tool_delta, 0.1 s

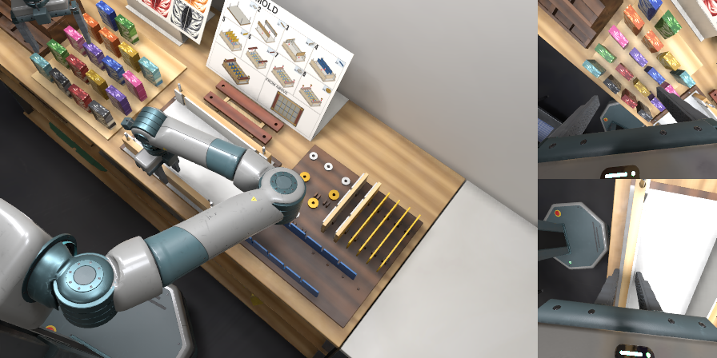R -265 1306 601, 0 100 0, 64 0 77, 36. L -558 1156 924, 0 100 -1, 98 0 21, 128. Camera 1379, 0 91 41, 100 0 0

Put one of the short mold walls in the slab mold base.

R484510465500500508500 L500500500500500500500
